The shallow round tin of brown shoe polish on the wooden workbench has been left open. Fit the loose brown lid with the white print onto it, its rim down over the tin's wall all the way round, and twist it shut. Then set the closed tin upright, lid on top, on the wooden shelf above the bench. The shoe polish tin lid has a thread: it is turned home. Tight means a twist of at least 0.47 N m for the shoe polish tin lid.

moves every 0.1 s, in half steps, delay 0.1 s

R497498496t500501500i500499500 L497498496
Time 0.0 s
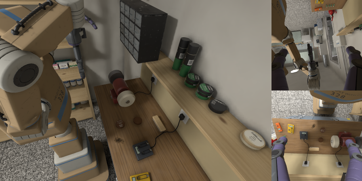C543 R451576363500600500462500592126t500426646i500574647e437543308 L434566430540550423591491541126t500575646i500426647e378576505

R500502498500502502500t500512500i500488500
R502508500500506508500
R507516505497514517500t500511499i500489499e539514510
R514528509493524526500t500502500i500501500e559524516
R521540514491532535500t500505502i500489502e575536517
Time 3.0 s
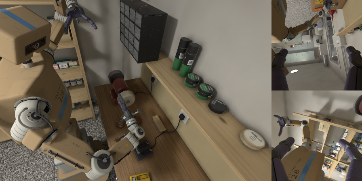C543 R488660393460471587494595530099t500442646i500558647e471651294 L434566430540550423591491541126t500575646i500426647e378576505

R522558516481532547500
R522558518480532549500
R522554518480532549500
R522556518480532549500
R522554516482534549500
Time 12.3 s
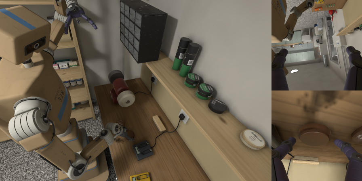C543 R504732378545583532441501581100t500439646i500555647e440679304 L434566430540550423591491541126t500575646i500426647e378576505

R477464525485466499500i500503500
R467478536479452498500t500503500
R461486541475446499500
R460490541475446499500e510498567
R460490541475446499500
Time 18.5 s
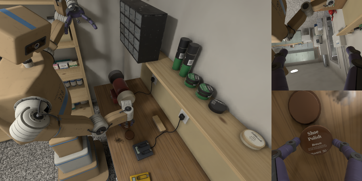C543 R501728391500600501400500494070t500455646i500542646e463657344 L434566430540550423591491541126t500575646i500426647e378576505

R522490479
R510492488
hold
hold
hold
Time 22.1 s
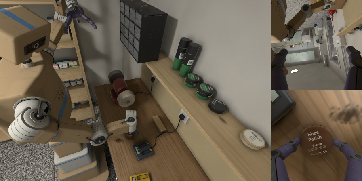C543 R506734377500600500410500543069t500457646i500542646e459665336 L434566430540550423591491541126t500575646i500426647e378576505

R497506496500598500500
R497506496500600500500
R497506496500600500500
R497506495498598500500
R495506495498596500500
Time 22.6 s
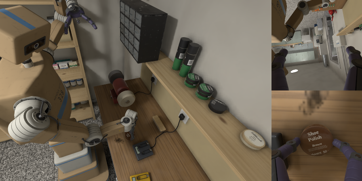C543 R506734377500600500481500598069t500457646i500542646e453669337 L434566430540550423591491541126t500575646i500426647e378576505

R495506495498598500500
R495506495498600500500
R497506495498598498500
R497506495500598498500
R495506495500598500500
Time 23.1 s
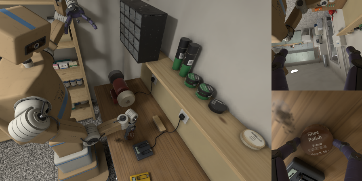C543 R506734377500600500566500575069t500457646i500542646e450671338 L434566430540550423591491541126t500575646i500426647e378576505

R495506497498598500500
R495506497498600500500
R495506495500598500500
R495506495500598500500
R495506495498598500500
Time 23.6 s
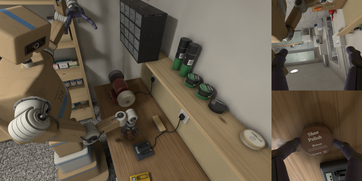C543 R507734377501600501600500492069t500457646i500542646e449670341 L434566430540550423591491541126t500575646i500426647e378576505

R493506495498598502500
R493506495498600502500
R495506497498600500500
R495506497498598500500e504486522
R495504495500596500500e502494510
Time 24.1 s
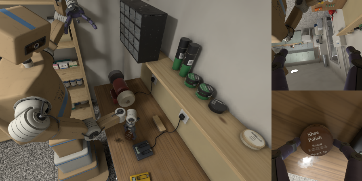C543 R506735377500600500554500416068t500457645i500542646e450667346 L434566430540550423591491541126t500575646i500426647e378576505

R497502496498600498500e501496504
R497502496498596500500e500496502
R497500496498572500500
R497498496498544500500e503496504
R497498496498522500500
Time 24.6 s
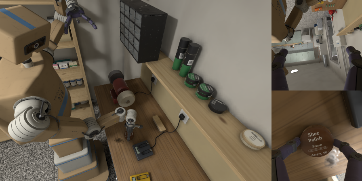C543 R506735376500600500478500402068t500457645i500542646e450667346 L434566430540550423591491541126t500575646i500426647e378576505

hold
R497498496500502500500
hold
hold
hold
Rt500521497i500467493
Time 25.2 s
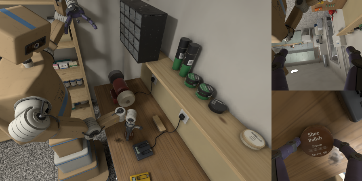C543 R506735376500600500472500404068t500457645i500542646e450667346 L434566430540550423591491541126t500575646i500426647e378576505

Rt500507499i500488499
Rt500499500i500501500
R497498496500498498500t500497500i500503500
R497498496500492492500t500496500i500505500
R497496496502484481500t500491500i500510500
R493498495506472468500i500508500e450546457
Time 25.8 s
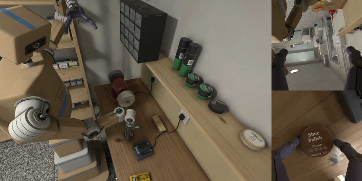C543 R506735376507600501479503402080t500451645i500548646e446671343 L434566430540550423591491541126t500575646i500426647e378576505

R489500494506462460500t500496500i500505500
R489500494507456456500i500501500
R491500496509454453500
R492500493508454451500e405534454
R492500493508456451500e407524454
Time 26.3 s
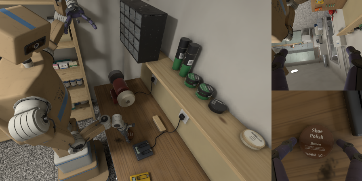C543 R505735376542589517522508403088t500447645i500552646e424683329 L434566430540550423591491541126t500575646i500426647e378576505

R494502493509456453500e419514454
R494502493509458453500e438508447
R492500493509466463500
R495500495507476476500
R497500496505488487500
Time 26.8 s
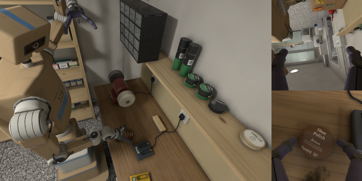C543 R504735375561569539554500416088t500447645i500552646e411685317 L434566430540550423591491541126t500575646i500426647e378576505

R498498498503496495500
hold
hold
R499498496
hold
R502500498t500506500i500494500
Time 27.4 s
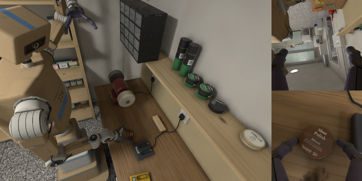C543 R504735375562567541556500417088t500447645i500552646e410685316 L434566430540550423591491541126t500575646i500426647e378576505

R504500497
Ri500494500
Ri500494500
R500498498i500494500
Rt500497500i500495500
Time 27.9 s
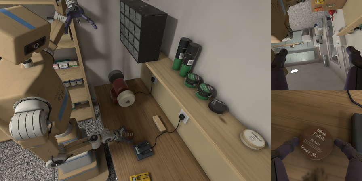C543 R505735375562567541556500417075t500453645i500545646e411685316 L434566430540550423591491541126t500575646i500426647e378576505

Ri500495500
Rt500502501i500495500
Rt500511500i500486499
Rt500518499i500478496
Rt500518498i500476495
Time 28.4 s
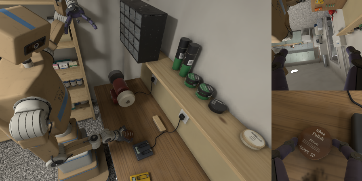C543 R505735375562567541556500417070t500453646i500540646e411685316 L434566430540550423591491541126t500575646i500426647e378576505

R500498498t500518498i500474495
hold
hold
hold
R498492500 L503506493498502500500t500488500i500512500
R498482500 L509518492496504501500
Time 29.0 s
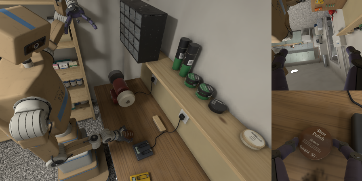C543 R505735375562567541556500417069t500454646i500540646e411685316 L434567430540549422591491541126t500572646i500429647e379577505

R496470503 L518536490490508502500t500489500i500511500
R495458505 L527554484486512501500t500497500i500499500
R494446509 L533570483482512500500t500496502i500510502
R494440511500498500500 L537582480479510498500t500502500i500504500
R493440514500496500500 L536588478479506496500t500499499i500503499
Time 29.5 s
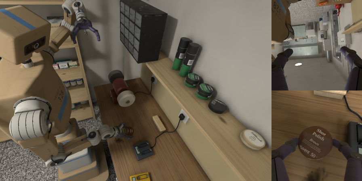C543 R504724378561567542556500417069t500454646i500540646e409685317 L442583426532538413594496533101t500561648i500443648e384595511

R491438514500494500500 L536592478480502494500t500498499i500499499
R489440515500494500500 L537590480482498492500t500496500i500505500
R489440517500492500500 L536594478484496491500t500486501i500522500
R491442516500492500500 L537592480488494492500t500497500i500505500
R491440516500494500500 L539592480490492492500t500502499i500494499
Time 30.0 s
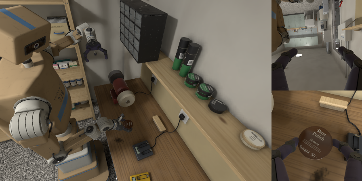C543 R501707383559567545561500421069t500454646i500539646e411685320 L453609421535522409594495535080t500552647i500455647e385617513

R491440516500494500500e523500512 L539590480490490492500t500507499i500487499e500560492
R491440516500492500500e524498516 L539592480491490494500
R489442517500492500500e521498522 L537588480492490493500
R489440517502494500500 L539588480492490493500
R489440517502494500500 L540590477493488495500
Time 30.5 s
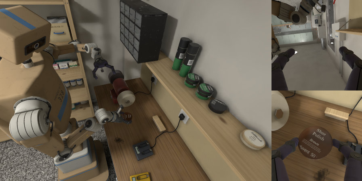C543 R498692388556567549566500425069t500454646i500539646e417685324 L464634416543511411590492543099t500558646i500442647e386634509

R489440517500492500500 L540590477493488495500
R489440517500492500500 L540588477493486497500
R491442516500494500500 L540586477492484500500
R491446514500494500500 L540588477490484500500
R490452512500494500500 L542586477490482502500
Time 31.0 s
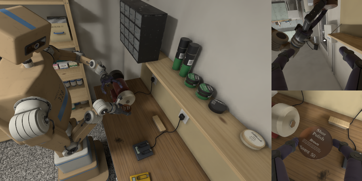C543 R496676393553567553571500429069t500454646i500539646e425683331 L477659411554503416584495554099t500558646i500442646e389652498

R494466509 L538578478493482504500
R495478505500498500500 L533566481495482503500
L521546485496486503500
L512526489496492503500
L505510495498496500500
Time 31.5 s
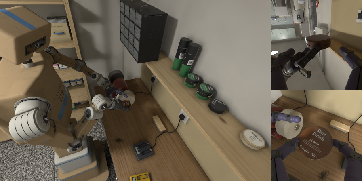C543 R495671394552567554572500431069t500454646i500539646e428681334 L485675407564500423577500564099t500558646i500442646e390662488

hold
hold
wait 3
L497494496
hold
L498496498
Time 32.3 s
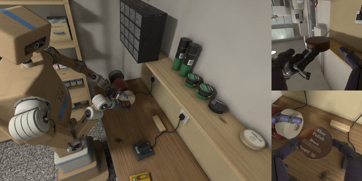C543 R495672394552567554572500431069t500454646i500539646e427681334 L485675407565500424576500565099t500558646i500442646e390663487

hold
hold
L503498493t500493500i500505500
L509498486
L517498476i500505500
L524500468t500499500i500504500
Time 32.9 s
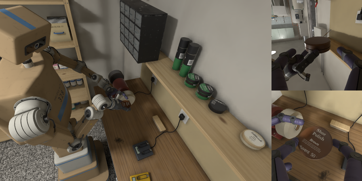C543 R495672394552567553572500431069t500454646i500539646e428681334 L487675404564500424576500564089t500552646i500447646e393663485

L528500466
L526500466t500503500i500503500
L519500476t500496500i500511500
L513498483t500499500i500503500
L504498491i500498500
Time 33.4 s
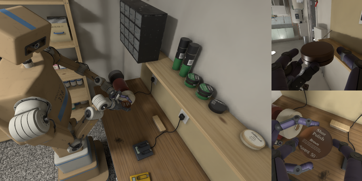C543 R495672394552567553572500431069t500454646i500539646e428681334 L494676397564500423577500564079t500551646i500455646e400664478

hold
hold
Li500498500
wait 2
Rt500526496i500464490 Lt500495500i500505500
Rt500529495i500460488
Rt500530495i500458487 L498498500t500495500i500505500
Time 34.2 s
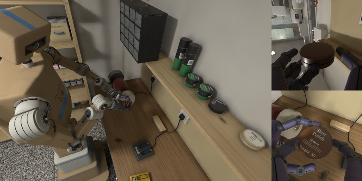C543 R495672394552567554572500431068t500455646i500539646e427681334 L494676397565500424576500565082t500549646i500451646e400664478

Li500505500
Li500505500
Lt500504500i500505500
Lt500498500i500507500
Lt500486499i500523497
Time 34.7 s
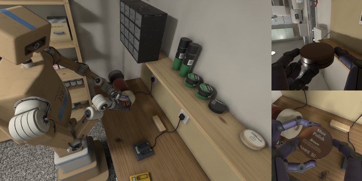C543 R495672394552567554572500431068t500455646i500539646e427681334 L494676397564500424576500564075t500548646i500456647e400664478

Lt500474496i500536491
Lt500473495i500540489
Lt500471494i500542487
Lt500471494
Li500543487
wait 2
R498496498500506500500 L496498499500492500500
R496496499500512500500 L495498497500486500500
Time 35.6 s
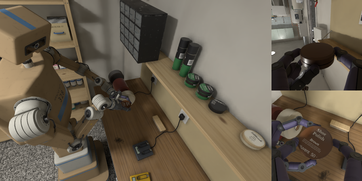C543 R495672394552567553572500430068t500455646i500539646e429681332 L494676397565500424576500565069t500544646i500459646e399665477

R496496499500516500500 L495496497500484500500
R496496501500518500500 L495496497500482500500
R498496500500518500500 L495498497500480500500
R498498500502518502500 L496498499500480500500
R498498500502518502500 L496498499500482500500
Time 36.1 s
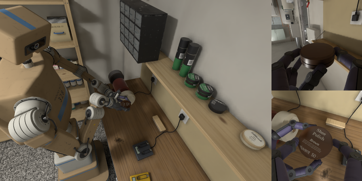C543 R495671394559567545561499420068t500455646i500539646e444678322 L494676396576500435565500576068t500544646i500459646e394669475

R498498498500516500500 L496496499500484500500
R496498499500512500500 L498496498500488500500
R496496499500508502500 L498496498500492498500
R498496500500506500500
hold
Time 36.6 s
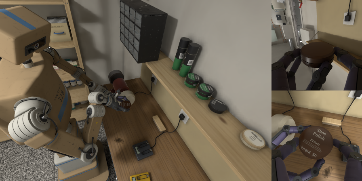C543 R495672394563567539553500415068t500456646i500540647e450675320 L493676396581500442558500581068t500544646i500460646e392671473

hold
Li500541488
L500498498500494500500
R496498499500508502500 L499498496500490500500e500504490
R496498499500514500500 L497496496500486500500
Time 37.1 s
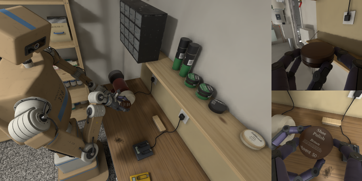C543 R495672394563567539553500415068t500456646i500541647e450675320 L494676396582500442558500582068t500544646i500459646e392672472

R496496501500516500500 L498496498500486500500
R498496500500514500500 L500496498500486500500
hold
R499496496500506500500
hold
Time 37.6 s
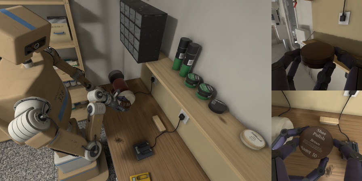C543 R495672394566567534546500411068t500456646i500541647e454673320 L494676396585500448552500585068t500544646i500459646e392673470

R498498498500506500500
hold
hold
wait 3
L496496503
hold
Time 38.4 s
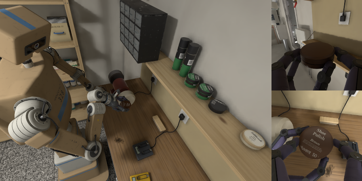C543 R495672394566567534546500411068t500456646i500541647e454673320 L494676396585500448552500585068t500544646i500459646e391673470

hold
hold
R500496498500508500500 L498498500500490500500
R500496498500512500500 L498498500500488500500
R498496498500512500500 L498498500500488500500
R496496501500510500500 L500496498500490498500
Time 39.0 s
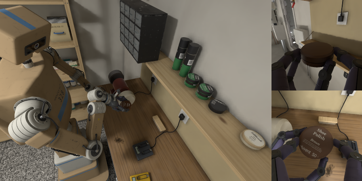C543 R495672394567567531542500409068t500456646i500541647e456671321 L493676396588500452548500588067t500543646i500459646e390674469

hold
hold
R496498499500500500500t500526495i500459487 L500496500500500500500t500479497i500532494
R496498499500496500500t500523496i500463489 L500496502500502500500t500493499i500511499
R496496499500496500500t500521497i500466491 L500496502500504500500t500501500i500499500
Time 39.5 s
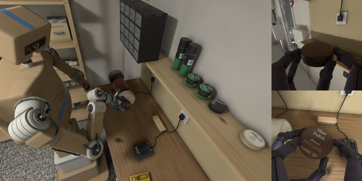C543 R495672394567567532543500410068t500456646i500541647e456671321 L493676396587500451549500587068t500544646i500459646e390674469

R496496499500496500500t500520498i500468492 L500496500500504500500t500504500i500498500
R496498499500496500500t500519498i500469493 L500496500500502500500t500505500i500497500
Rt500518498i500470493 L498498500500502500500t500516500i500485500
R496496501t500518498i500471493 L489502504t500511500i500483500
R498494500500498500500i500472493 L478506511i500487500
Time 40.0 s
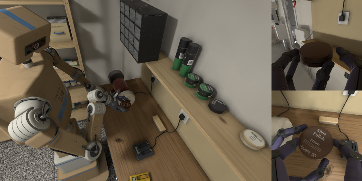C543 R495672394566567533545500411069t500455646i500540647e454672320 L493676397586500448552500586095t500557646i500445646e390673471

R503488504t500517498i500472494 L463512520i500497500
R509476506502498498500 L450516527
R521458512i500473494 L445520532
R532440518503498495500 L447520529i500502500
R541426520503498495500 L460514523
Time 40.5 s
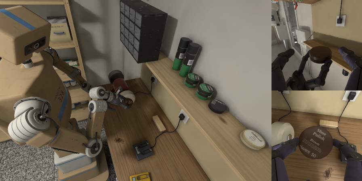C543 R500663397566566536547500412069t500455646i500540647e455671327 L481681404586501449551500586099t500558646i500442646e379674478

R547414521503498495500 L474508514
R549412520505496495500 L487504505
R549408518505496493500
R544408515505496493500
R544406513507496492500
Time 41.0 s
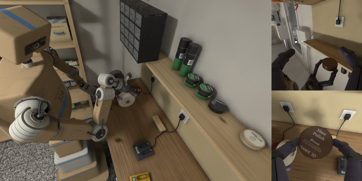C543 R514640403568562540550501414069t500455646i500540647e461659344 L478683406586500448552500586098t500558646i500443646e376674480

R543404509507496492500
R540404508505498493500
R542406506
R548410504
R558428504496504503500
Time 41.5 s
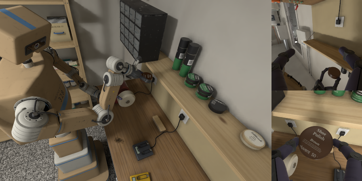C543 R527614406569558544552502415069t500455646i500540647e468640354 L477683406586500448552500586098t500558646i500443646e376674479

R566448503493506508500
R572468501493506508500
R572484501495506507500
R570494502495506505500
R564498501496506503500
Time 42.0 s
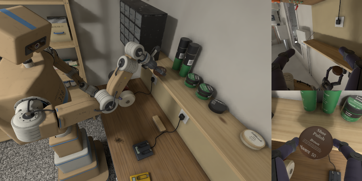C543 R546607408565567536548500412069t500455646i500540647e473618356 L478683406586500449551500586098t500558646i500443646e376674480

R557500498
R547502498500504498500
R532502497
R517500494502502498500
R507500494
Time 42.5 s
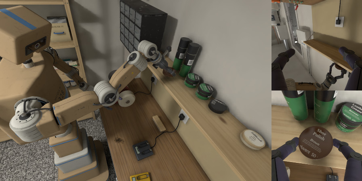C543 R558608409566567534546500411069t500455646i500540647e474607355 L478683406586500448552500586098t500558646i500443646e376674480

hold
hold
hold
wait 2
R495498495 L497498496
hold
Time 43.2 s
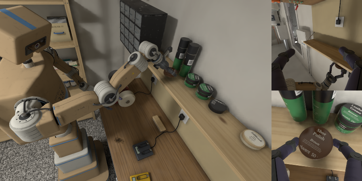C543 R559608408566567534546500411069t500455646i500540647e474607355 L478683406586500448552500586098t500558646i500443646e376674479

hold
hold
R498502498
R500510500
R502520500
R504526501
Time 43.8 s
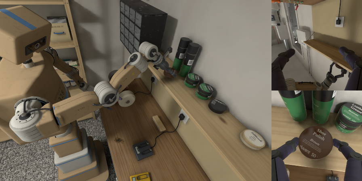C543 R559610409566567534546500411069t500455646i500540647e474609355 L477683406586500448552500586098t500558646i500443646e376674479

R502520500
R498516498
R497512496
R497508496
R495506497
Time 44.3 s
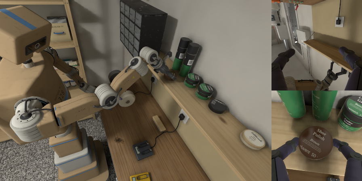C543 R560615409566567534546500411069t500455646i500540647e475612355 L477683406586500448552500586098t500558646i500443646e376674479

hold
L500498498
hold
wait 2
R495500497t500509499i500486498
R495498497t500501500i500500501
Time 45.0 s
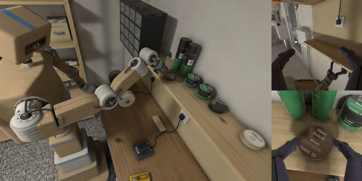C543 R560616409567567534546500411069t500455646i500540647e475612355 L478683406586500448552500586098t500558646i500443646e376674479

Rt500498500i500502500
Rt500496500i500504500
Rt500490500i500511499
Rt500485500i500518499
R491494494t500491500i500513500
